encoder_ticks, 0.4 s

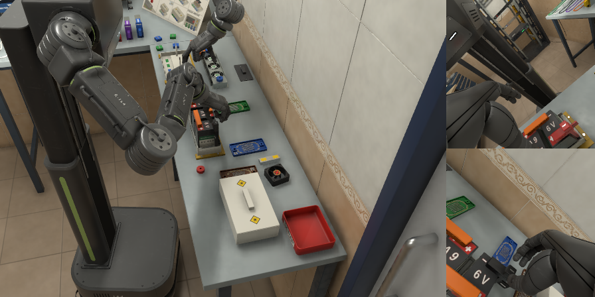R joints 52 38 -84 126 20 -81 72, 413 -50 1049, -1 0 -100, 97 26 -1, 20, tips 13 23 104, 20 56 105, 5 56 105, -8 34 54, -18 33 49. L joints 104 41 -123 110 130 -74 -112, 354 151 1127, 0 0 -100, 96 26 0, 81, tips 12 11 103, 20 -89 104, 6 -90 105, -8 -34 55, -18 -33 50. Torso joints 928. Base. Camera 452 -1049 1886, -1 72 -69, 100 2 1
2634,2481,1095,3485,2281,1128,2873,20,13,23,104,20,56,105,5,56,105,-8,34,54,-18,33,49,3226,2514,651,3305,3525,1200,769,81,12,11,103,20,-89,104,6,-90,105,-8,-34,55,-18,-33,50,928,0,0,2048

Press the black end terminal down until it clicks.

2663,2483,1060,3483,2284,1140,2898,4,13,32,104,20,49,105,5,49,105,-9,34,56,-18,33,49,3226,2514,651,3305,3524,1201,769,81,12,11,103,20,-89,104,5,-90,105,-8,-34,55,-17,-33,49,928,0,0,2048
